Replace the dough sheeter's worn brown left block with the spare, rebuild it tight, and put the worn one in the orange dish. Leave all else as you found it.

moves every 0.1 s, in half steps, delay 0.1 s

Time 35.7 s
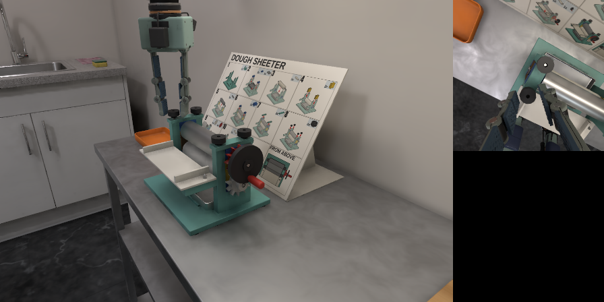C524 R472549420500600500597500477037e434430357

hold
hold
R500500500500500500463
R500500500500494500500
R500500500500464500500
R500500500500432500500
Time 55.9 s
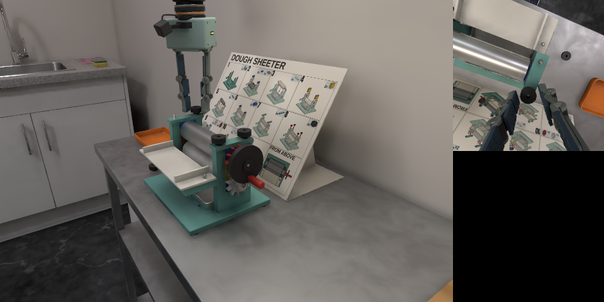C524 R484550428501600500412500547037e455438356

R500500500500608500500
R500500500500608500500
R500500500501608502500e483498510
R500500500501610502500
R502500499500608500500
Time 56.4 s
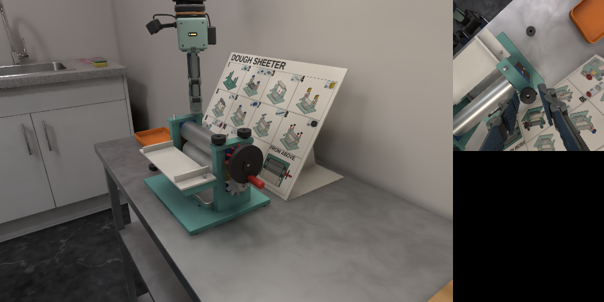C524 R484550428500600500496500600037e449437359

R498500501500610500500
R498500501500610500500
R500500500498610501500
R500500500498608501500
R499500498500610500500
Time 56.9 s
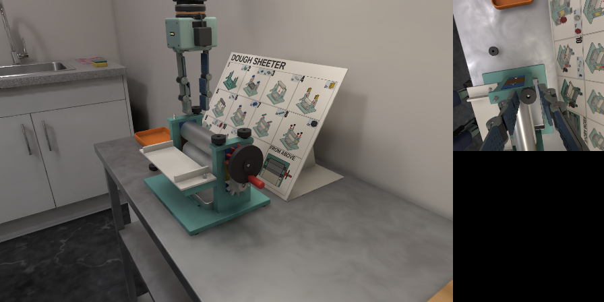C524 R484550428500600500584500554037e442437363

R499500498500610500500
R502500499500602500500
R500502500500562500500
R500500500500520500500
hold
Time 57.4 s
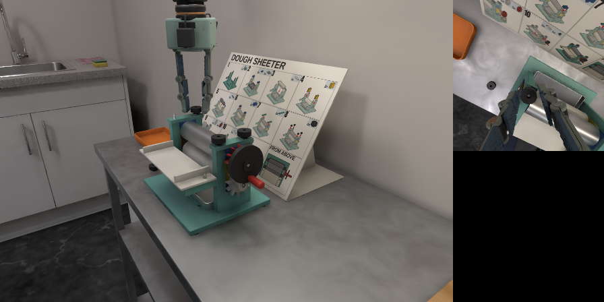C524 R483550428500600500597501477037e436437367

hold
R500500500499498498464
R500500500499494498500
R500500500500476500500
R500500500500452500500
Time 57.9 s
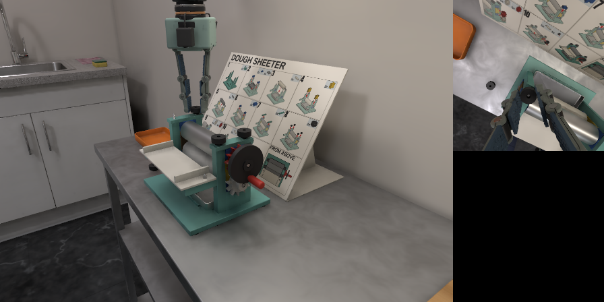C524 R484550428500600500598500481027e436438367

R500500500500424500500
R500500500500400500500
R500500500500392500500
R500500500500390500500
R500500500500390500500
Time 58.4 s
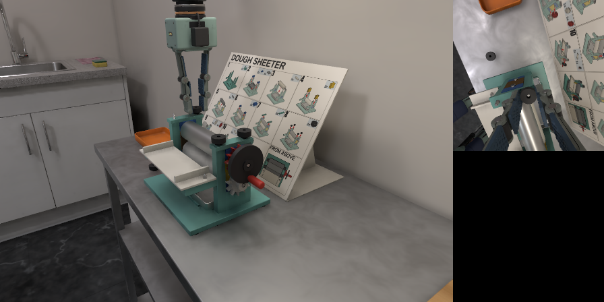C524 R484550428500600500581500559026e440437364

R500500500500390500500e531500482
R500500500500392500500
R500500500500392500500
R500500500500392500500
R500500500500392500500
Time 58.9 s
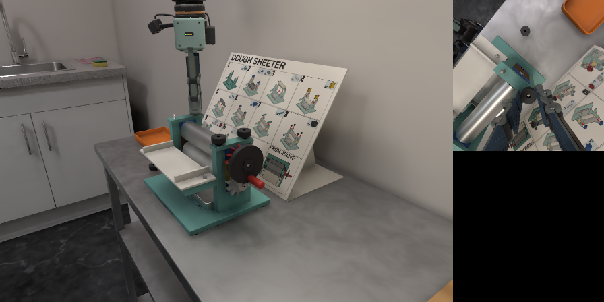C524 R484550427501600500479500598026e449437359

R500500500500390500500
R500500500500390500500
R500500500500390500500
R500500500500390500500
R500500500499390498500
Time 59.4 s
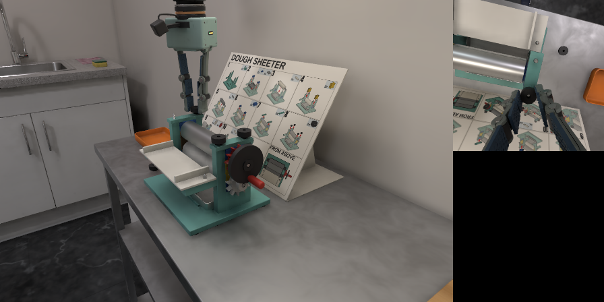C524 R484550427500600500405500530026e456438355

R500500500499390498500
R500500500502390499500
R500498500502388499500
R498498501502390499500
R498498501502392499500e533514486
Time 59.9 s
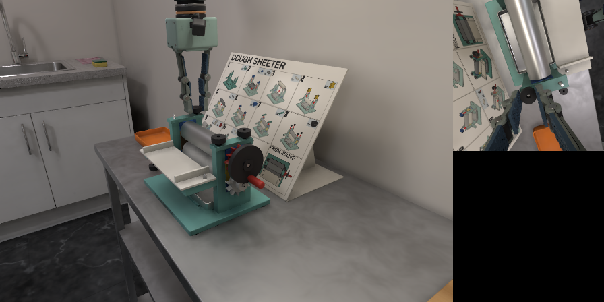C524 R484550427500600500420500441026e462440352

R498498501502390499500
R500498500502388499500
R500498500502390499500
R500498500502398499500
R500498500502440499500
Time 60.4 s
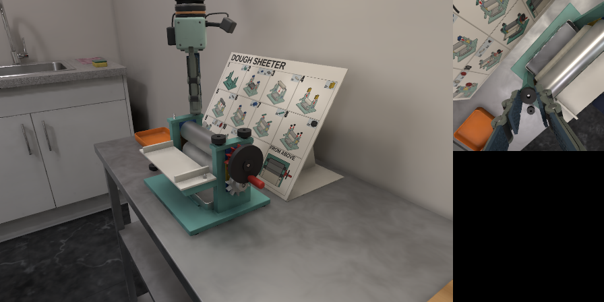C524 R484550427500600500511500401026e470444348

R500498500501478502500
R500498500501496502500
hold
R500498500502502499510
hold
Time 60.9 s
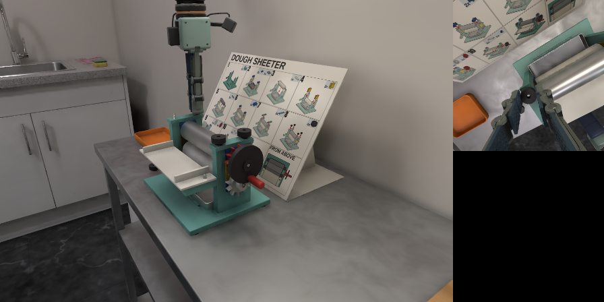C524 R484550427500600500529500404026e473445348

R500500500501504502500
R500502500501524502500
R500502500500548500500
R498500501500576500500
R498498501500598500500
